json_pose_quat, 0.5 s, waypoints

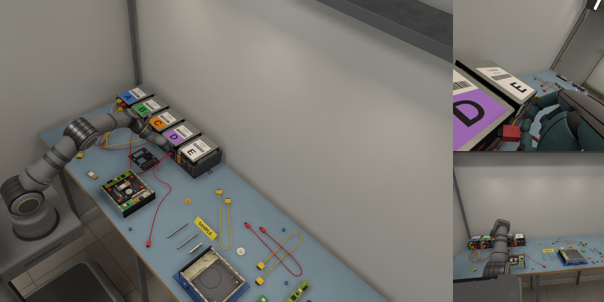R 625 -14 85, 38 -21 -90, 11 -96 27, 0, tips 13 31 90, 19 41 91, 6 37 53. Base. Camera -29 -872 1203, 54 44 -72, 71 -70 10
{"arm": {"position": [0.625, -0.014, 0.085], "rotation": [0.124, 0.971, 0.083, 0.188], "gripper": 0.000, "thumb": [0.013, 0.031, 0.090], "index": [0.019, 0.041, 0.091], "middle": [0.006, 0.037, 0.053]}, "base": [0.000, 0.000, 0.000]}

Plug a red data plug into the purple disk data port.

{"arm": {"position": [0.629, -0.010, 0.082], "rotation": [0.040, 0.978, 0.067, 0.195], "thumb": [0.015, 0.036, 0.088], "index": [0.017, 0.036, 0.088], "middle": [0.006, 0.037, 0.054]}}
